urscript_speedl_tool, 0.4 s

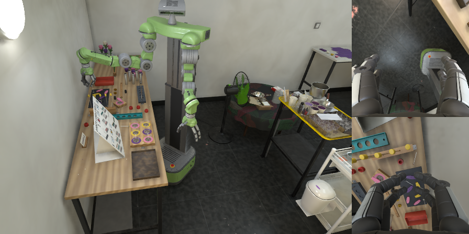R -662 871 1624, 0 100 0, -100 0 0, 15, tips 18 -16 147, 18 15 147, -18 15 147, -18 -15 147. L 120 978 1163, 0 100 0, -81 0 59, 126, tips 18 74 147, 18 -74 147, -18 -74 147, -18 74 147. Base. Camera 1122, 2 58 81, 100 -4 0

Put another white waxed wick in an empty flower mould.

speedl(in_tool([-0.210, 0.070, 0.091, -0.01, 0.00, 0.02]), a=5) # right
rq_move(224) # right
set_thumb([0.000, 0.000, 0.000]) # right
set_index([0.000, 0.000, 0.000]) # right
set_middle([0.000, 0.000, 0.000]) # right
set_ring([0.000, 0.000, 0.000]) # right
speedl(in_tool([0.000, 0.001, 0.000, 0.00, 0.00, 0.00]), a=5) # left
rq_move(0) # left
set_thumb([0.000, 0.000, 0.000]) # left
set_index([0.000, 0.000, 0.000]) # left
set_middle([0.000, 0.000, 0.000]) # left
set_ring([0.000, 0.000, 0.000]) # left
set_base([0.000, 0.000, 0.000])
